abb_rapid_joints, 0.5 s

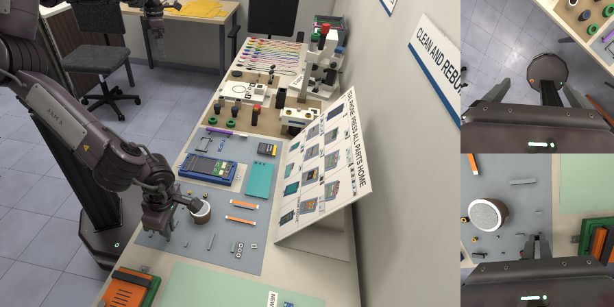R joints -26 21 40 71 -53 -49 43, 177 -532 40, 0 0 -100, -53 -85 0, 9. L joints -32 12 -18 130 1 -97 20, 268 148 237, 0 0 -100, 0 -100 0, 110. Torso joints 945. Base. Camera 200 -932 652, 24 70 -68, 95 -30 2
T_ROB_R: MoveAbsJ [-26.1,20.5,40.4,70.7,-52.6,-48.6,43.3], vmax, fine, tool0;
T_ROB_R: g_MoveTo 9.2;
T_ROB_L: MoveAbsJ [-31.6,11.5,-18.0,130.2,0.9,-96.9,20.4], vmax, fine, tool0;
T_ROB_L: g_MoveTo 110.0;
Set_torso [945.5];
Set_base [0.0,0.0,0.0];

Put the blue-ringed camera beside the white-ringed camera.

T_ROB_R: MoveAbsJ [-19.7,15.8,34.6,80.2,-54.8,-60.5,52.7], vmax, fine, tool0;
T_ROB_R: g_MoveTo 8.6;
T_ROB_L: MoveAbsJ [-31.5,11.6,-18.1,130.2,0.9,-96.9,20.5], vmax, fine, tool0;
Set_base [0.1,0.0,0.0];
